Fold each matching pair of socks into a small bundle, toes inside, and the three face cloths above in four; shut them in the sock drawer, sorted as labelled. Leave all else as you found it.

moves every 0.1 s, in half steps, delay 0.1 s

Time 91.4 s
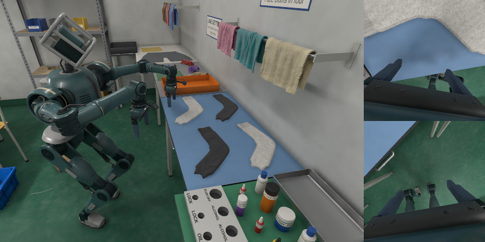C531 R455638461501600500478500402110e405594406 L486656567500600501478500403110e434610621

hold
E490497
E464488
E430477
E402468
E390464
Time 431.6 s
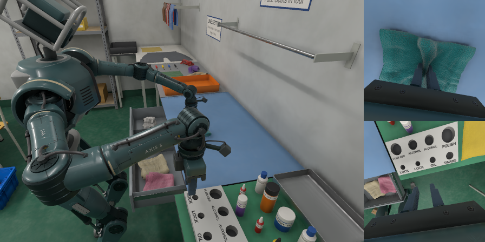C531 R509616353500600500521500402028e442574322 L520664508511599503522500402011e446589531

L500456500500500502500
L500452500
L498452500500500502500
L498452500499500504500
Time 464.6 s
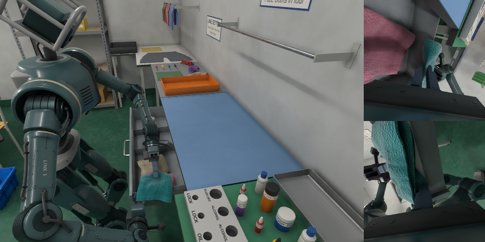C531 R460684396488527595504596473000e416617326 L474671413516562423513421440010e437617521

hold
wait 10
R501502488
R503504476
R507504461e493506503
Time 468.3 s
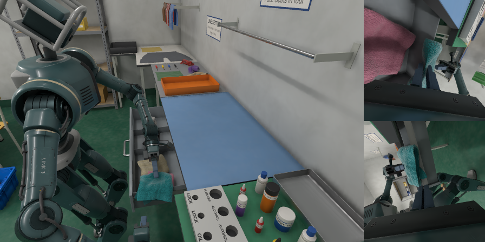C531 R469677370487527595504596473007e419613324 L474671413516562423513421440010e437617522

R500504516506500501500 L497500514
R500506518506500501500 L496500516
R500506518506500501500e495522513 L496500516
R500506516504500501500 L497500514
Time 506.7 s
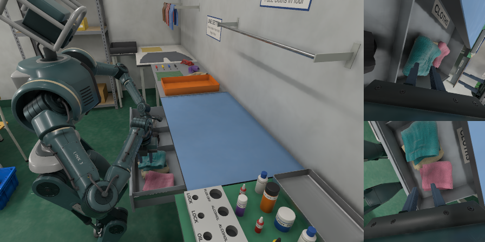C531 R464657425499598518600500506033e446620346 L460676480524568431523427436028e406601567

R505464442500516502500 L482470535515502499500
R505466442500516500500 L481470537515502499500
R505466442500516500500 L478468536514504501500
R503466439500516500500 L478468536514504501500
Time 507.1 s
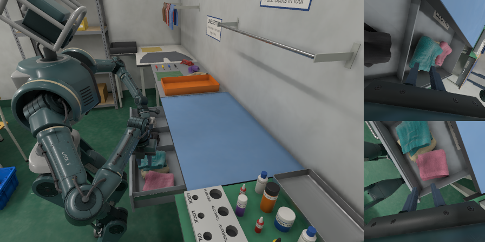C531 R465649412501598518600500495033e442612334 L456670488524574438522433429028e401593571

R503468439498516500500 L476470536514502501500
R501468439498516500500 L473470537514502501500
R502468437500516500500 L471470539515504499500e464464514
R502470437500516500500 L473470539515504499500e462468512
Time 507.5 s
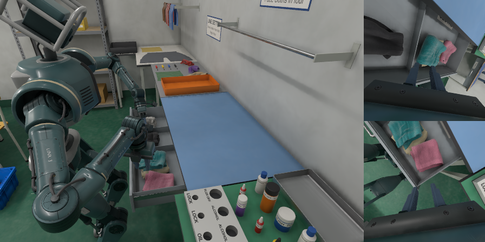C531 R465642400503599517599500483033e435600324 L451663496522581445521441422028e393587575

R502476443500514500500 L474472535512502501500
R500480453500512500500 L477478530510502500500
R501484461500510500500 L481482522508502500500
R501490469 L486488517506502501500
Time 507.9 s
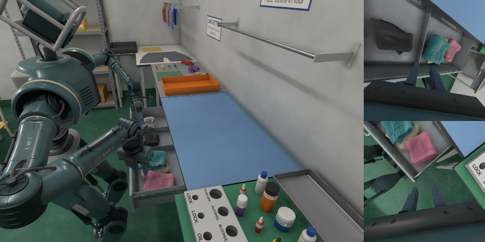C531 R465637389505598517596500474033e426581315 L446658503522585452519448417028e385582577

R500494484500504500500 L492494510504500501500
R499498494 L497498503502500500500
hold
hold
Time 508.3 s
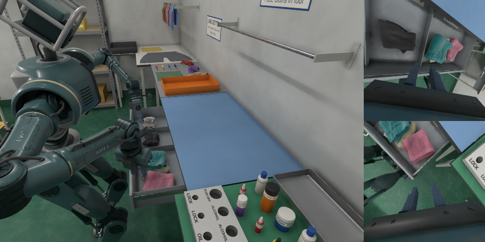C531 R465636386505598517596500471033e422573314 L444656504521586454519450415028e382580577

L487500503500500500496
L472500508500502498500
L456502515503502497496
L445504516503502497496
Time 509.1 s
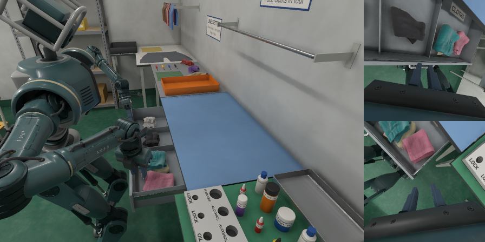C531 R465636386505598517596500471033e422573314 L427658510523587456515452414014e364577577

L452518530503504497496
L462520532505504495497
L471524537508502494497
L479530538508500492500
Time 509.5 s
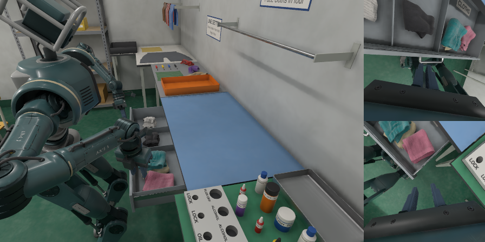C531 R465636386505598517596500471033e422573314 L418662517525587458511454412005e352573574

L485542542511498488497
L488552542513496487500
L491558539515496487500
L493558533515498487500
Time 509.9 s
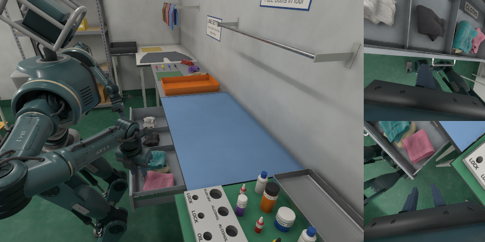C531 R465636386505598517596500471033e422573314 L415671525533588465509460409000e350571573

L496552526513498487500
L500544518511496486500
L507534514511496488500
L514524509508498490500
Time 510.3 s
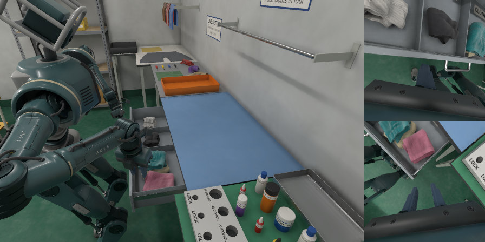C531 R465636386505598517596500471033e422573314 L414682530542587474508468406000e353575574

L513514505506500493500
hold
hold
hold
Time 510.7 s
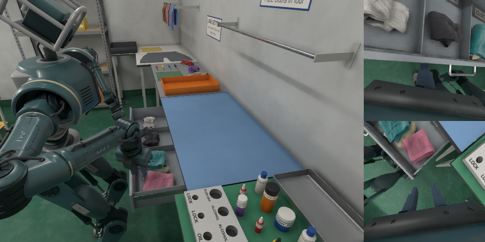C531 R465636386505598517596500471033e422573314 L416684531546586477506471405000e358577575

L504502501500498498500
L510502502503498495500
L516502504504498493500
L520500504506496493500
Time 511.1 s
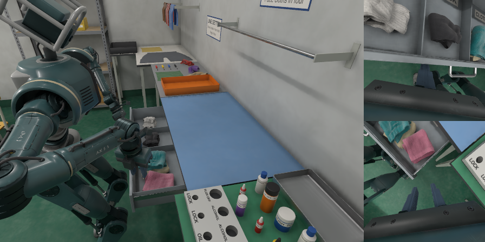C531 R465636386505598517596500471033e422573314 L417684531548585478507472404000e359578576

L529500507506496491500
L539502511507496487500
L548502513507496485500
L550502513510496484500
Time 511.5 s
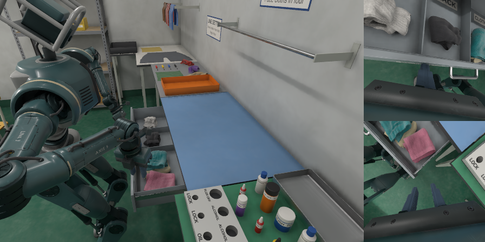C531 R465636386505598517596500471033e422573314 L419685531553583482508474404000e362578576

L554502514512494482500e538518502
L558504515513494480500e536524502
L560502516511494480500e537526500
L560504516511492480500e535528500
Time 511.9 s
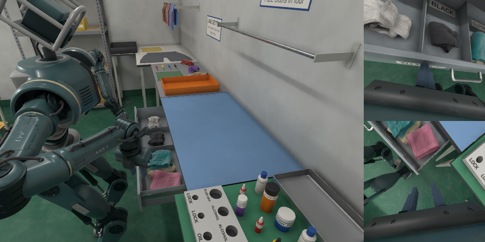C531 R465636386505598517596500471033e422572314 L426685533561578489509480403000e368581577

L560504516513492480500e533532497
L558504515513492480500e531532497
L558504517513494480500e528532496
L560504517513494480500e526534494
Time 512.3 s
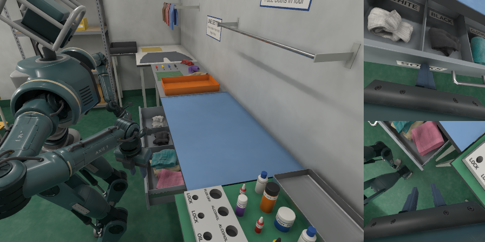C531 R465636386505598517596500471033e422573314 L435685535572570499512486402000e374588576

L560504517511492480500
L560504517510492482500
L560504517512492482500
L558504517512492482500
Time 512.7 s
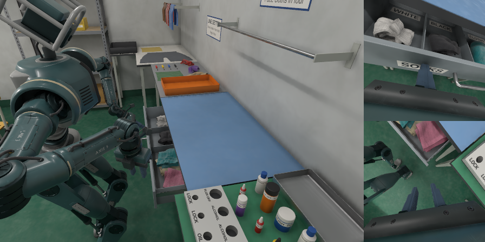C531 R465636386505598517596500471033e422572314 L442686536579562505514490402000e377592575

L557504519512492482500
L557504519512494482500
L557504519512492482500
L557502519510492484500
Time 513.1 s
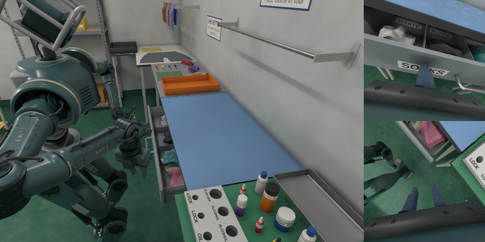C531 R465636385505598517596500471033e422572314 L450686538585551513518496402000e382599573

L559502519510492484500
L557502519509494486500e536522486
L557502519507496489500
L557502519
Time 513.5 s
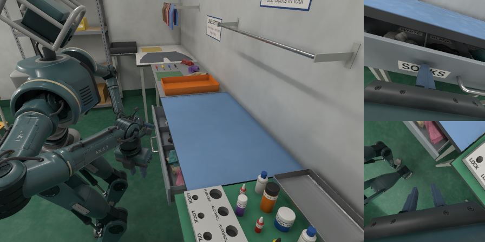C531 R465636386505598517596500471033e422572314 L457686539589541519521499402000e387604571

L557502519503498497500
L555500519503498497500
L553500518503498497500
L549500519503498497500
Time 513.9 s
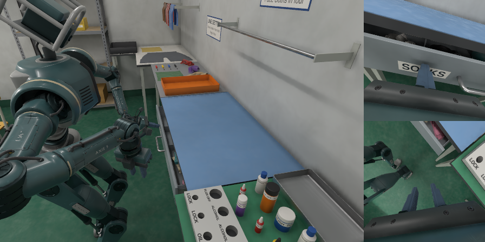C531 R465636386505598517596500471033e422572314 L465686541591538519521500402000e391606569

L547500519501498496500
L543500518501496496500
L541500517
L537500517502498498500
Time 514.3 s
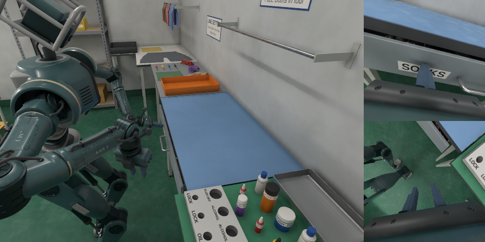C531 R465636386505598517596500471033e422572314 L471686542591535520521499402000e393607568

L535500516502498498500
L531500515
L526500514
L522500513
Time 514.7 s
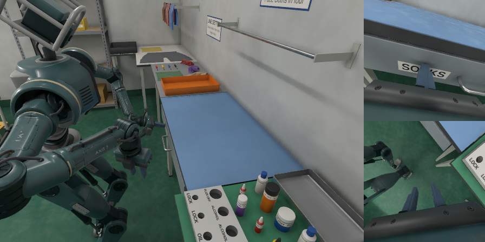C531 R465636386505598517596500471033e422572314 L474686543592535520521500402000e395607567

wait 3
L522500513
L524500513
L526500514e517498496
L528500514
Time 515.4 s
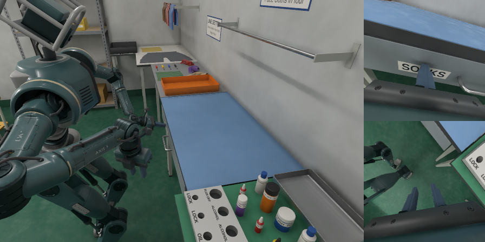C531 R465636386505598517596500471033e422572314 L475686543592535520521500402000e395607567

L528500514
L526500514500498498500
L526500514
L526500514
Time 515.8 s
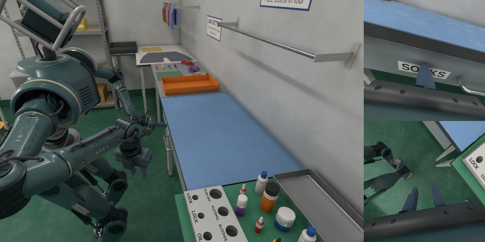C531 R465636386505598517596500471033e422572314 L477686544592534520521499402000e397607567

L528500514
L528500514
L528500514
L526500514
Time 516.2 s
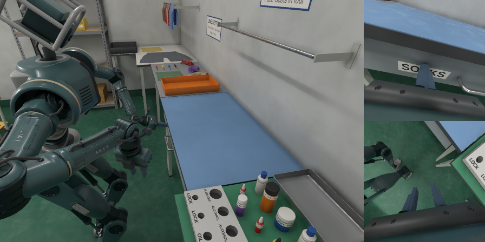C531 R465636386505598517596500471033e422572314 L478686544592534519521499402000e398608566

L526500514
L526500514
L528500514
L528500514
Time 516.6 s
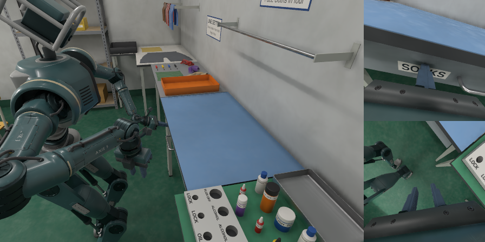C531 R465636386505598517596500471033e422572314 L480686544592534519521499402000e398608566

L526500514
L526500514
L526500514
L528500514
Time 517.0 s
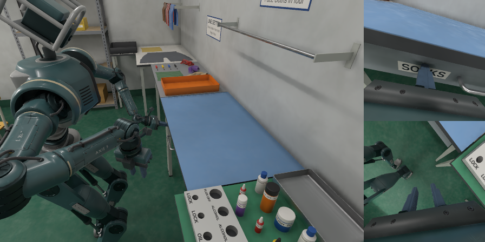C531 R465636386505598517596500471033e422572314 L482686545592534519521499402000e399608566

L526500514
L526500514
L526500514
L526500514
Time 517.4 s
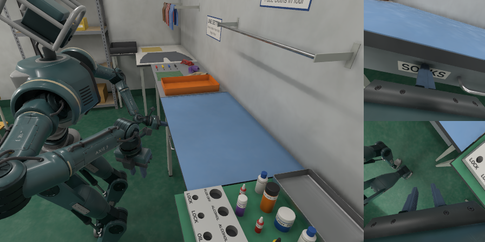C531 R465636386505598517596500471033e422572314 L484686545592534519521499402000e400608565

L526500514
L526500514
L525500516
L525500516
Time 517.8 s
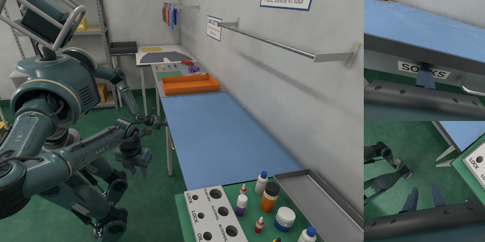C531 R465636386505598517596500471033e422572314 L485686545592534519521499402000e400608565

L527500516
L529500517
L533500518
L502504500500500500500
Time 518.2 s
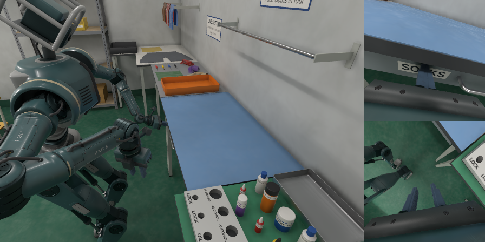C531 R465636385505598517596500471033e422572314 L486686545592534519521499402000e401608565

hold
hold
L503498503
hold
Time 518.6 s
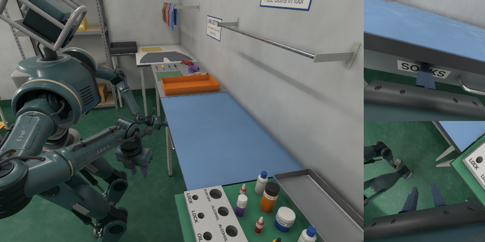C531 R465636386505598517596500471033e423572314 L486687545592534519520499402000e400609565

hold
R500500500500500500537 L492496500500500500540
L478494497500498502540
L459496493501498504540
L449492491502498502540e479488514
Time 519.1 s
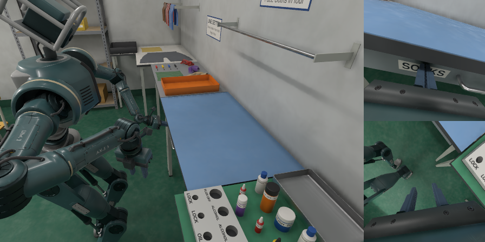C531 R465636386505598517596500471043e422572314 L484686545592535519521499402007e399608566

L441490491500500502540e474484517
L436488492500500502540e467482517
L436486494501500504536
L437484496499500504500
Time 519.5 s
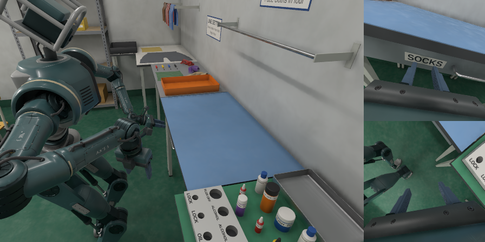C531 R465636386505598517596500471070e422572314 L472684543591536520521499402043e393605569

L438482501497502505500
L439482505496506509500
L440480511493508511500
L440476519494508509500
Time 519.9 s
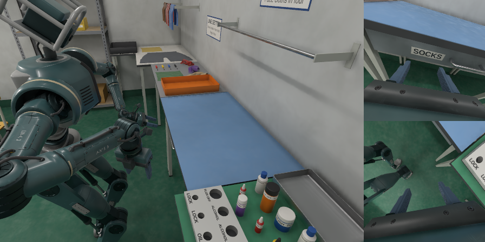C531 R465636386505598517596500471070e422572314 L459681543589541518520499402070e384599573

L441474526494508509500
L442476530494508509500
L447476533494508509500
L456478531494508509500
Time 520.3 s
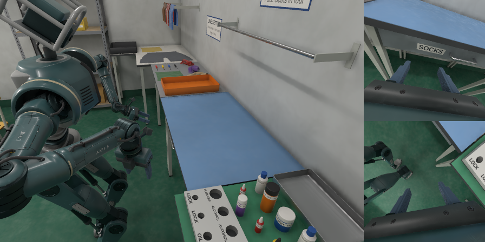C531 R465636386505598517596500471070e422572314 L445675549587549510514495401070e368585577

L467480527
L475486521497504503500
L485492511
hold
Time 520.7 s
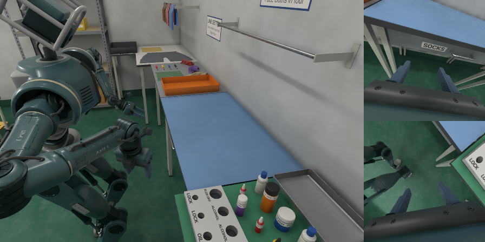C531 R465636386505598517596500471070e422572314 L439671554585552506511493401070e362579576

hold
hold
hold
hold
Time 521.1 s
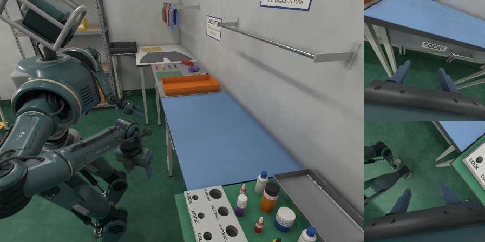C531 R465636386505598517596500471070e422572314 L438671554585552505510493401070e361578576

hold
hold
hold
hold
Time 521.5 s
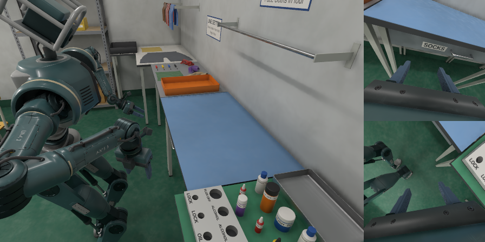C531 R465636386505598517596500471070e422572314 L438671554585552505510493401070e361578576

done
